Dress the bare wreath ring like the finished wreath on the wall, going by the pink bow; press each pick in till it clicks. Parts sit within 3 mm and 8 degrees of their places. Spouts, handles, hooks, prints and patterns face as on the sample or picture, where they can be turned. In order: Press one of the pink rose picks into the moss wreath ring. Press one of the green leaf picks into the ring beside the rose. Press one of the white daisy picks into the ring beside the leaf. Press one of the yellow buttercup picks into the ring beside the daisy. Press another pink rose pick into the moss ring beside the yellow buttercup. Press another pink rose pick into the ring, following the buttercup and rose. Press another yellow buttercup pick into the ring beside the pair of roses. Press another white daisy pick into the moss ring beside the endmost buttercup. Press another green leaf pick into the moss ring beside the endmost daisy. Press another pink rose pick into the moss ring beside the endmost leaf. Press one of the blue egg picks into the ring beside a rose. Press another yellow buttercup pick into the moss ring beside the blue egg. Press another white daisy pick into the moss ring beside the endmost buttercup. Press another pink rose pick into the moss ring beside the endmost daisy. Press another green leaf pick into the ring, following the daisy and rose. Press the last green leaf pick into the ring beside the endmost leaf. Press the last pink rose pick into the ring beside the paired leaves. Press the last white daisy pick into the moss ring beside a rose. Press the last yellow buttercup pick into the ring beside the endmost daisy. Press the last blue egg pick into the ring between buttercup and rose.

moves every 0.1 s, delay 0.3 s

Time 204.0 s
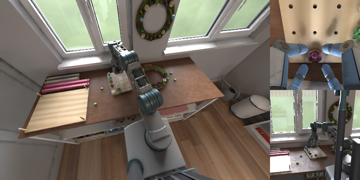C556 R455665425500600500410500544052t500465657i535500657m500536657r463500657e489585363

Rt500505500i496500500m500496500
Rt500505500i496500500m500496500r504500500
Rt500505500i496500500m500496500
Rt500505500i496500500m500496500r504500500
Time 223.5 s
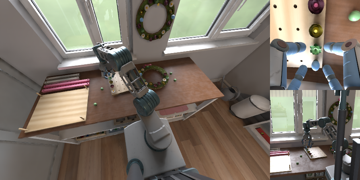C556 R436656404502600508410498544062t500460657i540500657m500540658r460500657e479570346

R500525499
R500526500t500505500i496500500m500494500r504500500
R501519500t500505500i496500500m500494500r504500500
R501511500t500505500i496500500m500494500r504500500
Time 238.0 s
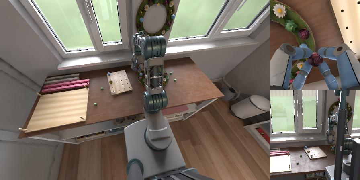C556 R508647417500600501441499581026t500478656i523500657m500523657r478500658e520559351

R543500527500510500500
R545501528500510500500
R545502528501509500500
R544504528501509500500
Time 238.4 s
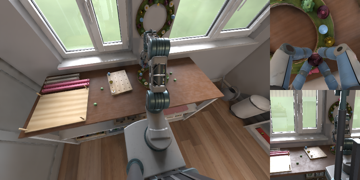C556 R528647429500600501453499588026t500478656i523500657m500523657r478500658e530566359

R541507527501509500500
R530511520500507500500
R518512512500504499500
R507507506501502499500
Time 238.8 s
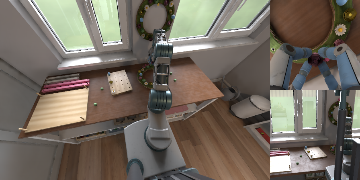C556 R547648441500600501466499594026t500478656i523500657m500523657r478500658e540581370

hold
hold
R500500500
hold
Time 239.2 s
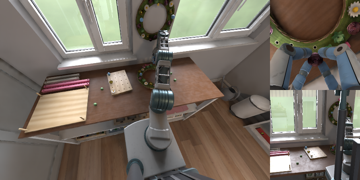C556 R554652445500600501471499596026t500478656i523500657m500523657r478500658e543589373

hold
R501511500
R502523501
R502524501m500466478
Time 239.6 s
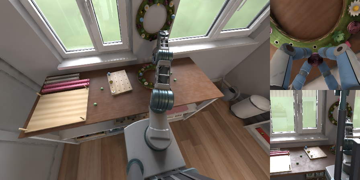C556 R554652445500600501472499596026t500478656i523500657m500523657r478500658e543589373

R500519500
R499514500
R500513500
R500514500
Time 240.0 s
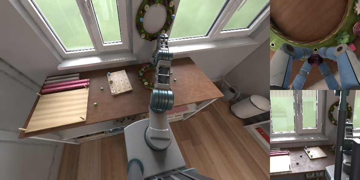C556 R555660445500600501472499596026t500478656i523500657m500523657r478500658e543590373

R501515500
R501514500
R501514500
R501515500m500468480
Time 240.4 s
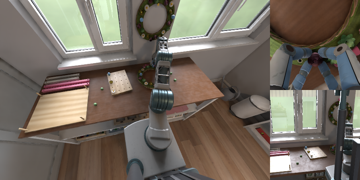C556 R554666445500600501472499596026t500478656i523500657m500523657r478500658e543591374

hold
hold
R501504500
R500495500
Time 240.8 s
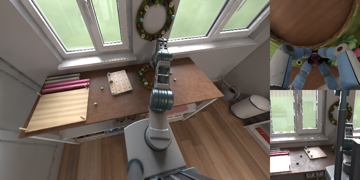C556 R554667446501600502472498596026t500478656i523500657m500523657r478500657e543591375

R500494501
hold
R500496500
hold
hold
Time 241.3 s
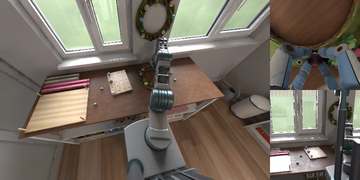C556 R554666445500600501472499596026t500478656i523500657m500523657r478500658e543591374

R500500499t500516492i472500485m500475486r528500484
R500501499t500505498i490500496m500491496r510500496
R500495499t500499500i501500500m500501500r499500500
R499486499t500497500i503500500m500503500r497500500
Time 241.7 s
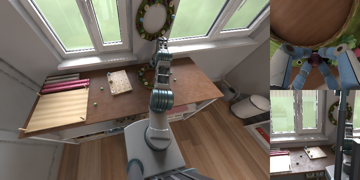C556 R554665445500600502472499596026t500478656i523500657m500523657r478500658e543591373

R496475497500499500500t500495500i505500500m500504500r496500500
R490469492500498500500t500484500i516500499m500515500r483500499
R477475482500495500500t500486500m500514500r485500499
R466484473500492500500t500490500i511500499
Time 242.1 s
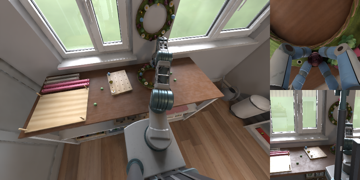C556 R554664445500600501472499596032t500475657i525500658m500526657r475500658e543590373

R459492467500491500500t500497501i504500500r496500500
R458497466500490500500t500499501
R458500466500490500500
R458500466499491500500
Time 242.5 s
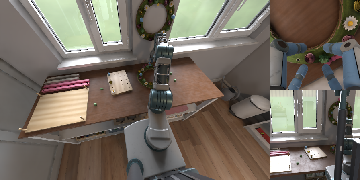C556 R545653439500600502465498594059t500461657i539500657m500539657r461500657e537576367

R458500466499491500500
R458500467500490500500
R458500467500490500500
R457500466500490500500
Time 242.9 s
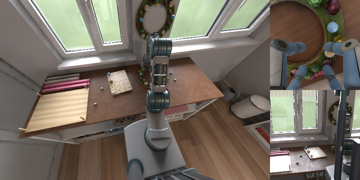C556 R525652423500600503451497587061t500460658i540500657m500540657r459500658e525560352

R458500466500491500500
R458500467500491500500
R458500468499490500500
R457500467499490500500
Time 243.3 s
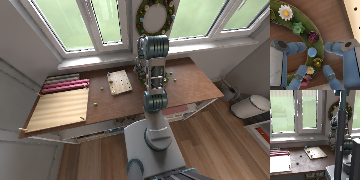C556 R506653409500600504438497579061t500460658i540500657m500540657r459500658e517554341

R458500467500490501500
R458500467500491501500
R458500467500491500500
R458500467500490500500
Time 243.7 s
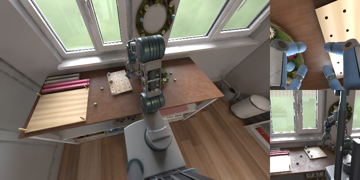C556 R490653397500600504429497570061t500460658i540500657m500540657r460500658e511551335

R458500467500490500500
R458500467501491500500
R458502467501491500500
R460504469500491500500
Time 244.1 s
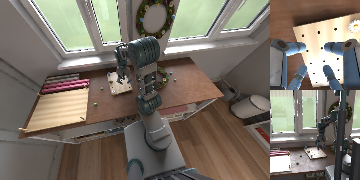C556 R470653381499600505419496558061t500460658i540500657m500540657r460500658e503549325

R470507477500493500500
R482509486500495500500
R492507493
hold
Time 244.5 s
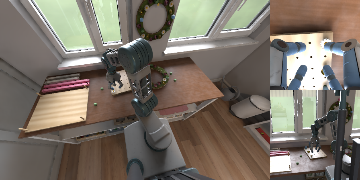C556 R452654368498600506412496547061t500460658i540500657m500540657r460500658e495549320

hold
hold
R501512500t500505500i495500500m500496500r506500500
R500524500
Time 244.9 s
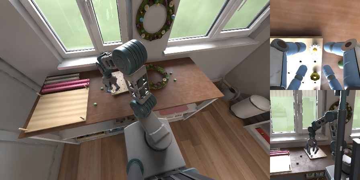C556 R449656365498600506410496544061t500460658i540500657m500540657r460500658e493550320

R500526501t500505500i495500500m500496500r506500500
R500519500t500505500i495500500m500496500r506500500
R501511500t500505500i495500500m500496500r506500500
R500505500t500505500i495500500m500496500r506500500
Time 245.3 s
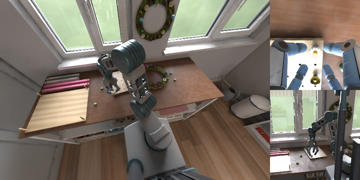C556 R449661365498600506410496544055t500463658i537500657m500538657r463500658e491551322

Rt500505500i495500500m500496500r506500500
Rt500505500i495500500m500496500r506500500
Rt500505500i495500500m500496500r506500500
R500500500t500505500i495500500m500496500r506500500
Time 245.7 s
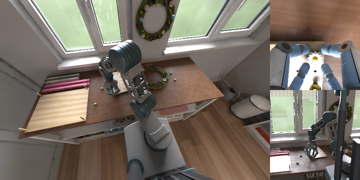C556 R449667365498600506410496544044t500470658i531500657m500533657r471500658e488552325

Rt500505500i495500500m500496501r506500500
Rt500503500i500500499m500496501r501500500
Rt500500499i500500499m500496500r500500499
Rm500494500
